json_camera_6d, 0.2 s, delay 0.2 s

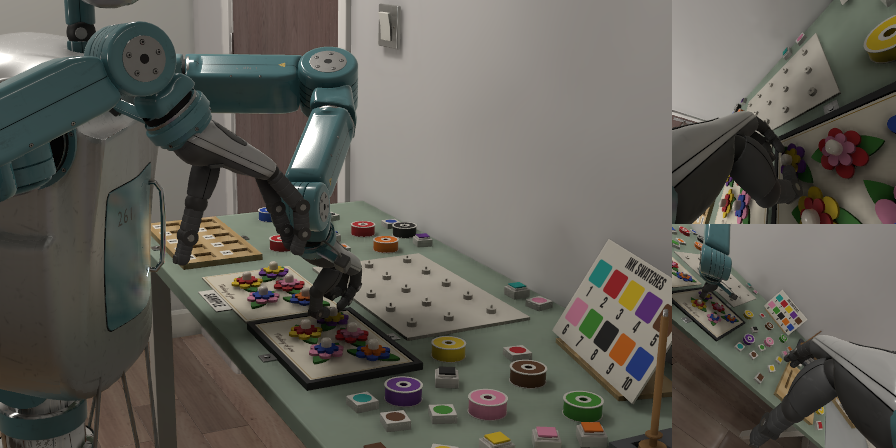R -99 23 1037, 0 96 27, 91 -11 40, 96, tips 15 -12 123, 21 106 124, 4 106 125. L -8 136 1533, -17 91 38, -59 22 -78, 13, tips 17 -27 107, 17 -67 108, 7 -43 74. Base. Camera 564, 0 -96 -27
{"right": {"position": [-0.099, 0.023, 1.037], "rotation": [-0.411, -0.246, 0.878, 0.912, -0.111, 0.396], "gripper": 0.096, "thumb": [0.015, -0.012, 0.123], "index": [0.021, 0.106, 0.124], "middle": [0.004, 0.106, 0.125]}, "left": {"position": [-0.008, 0.136, 1.533], "rotation": [0.792, 0.354, -0.498, -0.587, 0.216, -0.780], "gripper": 0.013, "thumb": [0.017, -0.027, 0.107], "index": [0.017, -0.067, 0.108], "middle": [0.007, -0.043, 0.074]}, "base": [0.000, 0.000, 0.000]}

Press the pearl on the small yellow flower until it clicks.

{"right": {"position": [-0.099, 0.023, 1.037], "rotation": [-0.411, -0.246, 0.878, 0.912, -0.111, 0.396], "gripper": 0.096, "thumb": [0.015, -0.012, 0.123], "index": [0.021, 0.106, 0.124], "middle": [0.004, 0.106, 0.125]}, "left": {"position": [-0.008, 0.128, 1.531], "rotation": [0.792, 0.354, -0.498, -0.587, 0.216, -0.780], "gripper": 0.013, "thumb": [0.017, -0.026, 0.107], "index": [0.017, -0.067, 0.108], "middle": [0.007, -0.043, 0.074]}, "base": [0.000, 0.000, 0.000]}
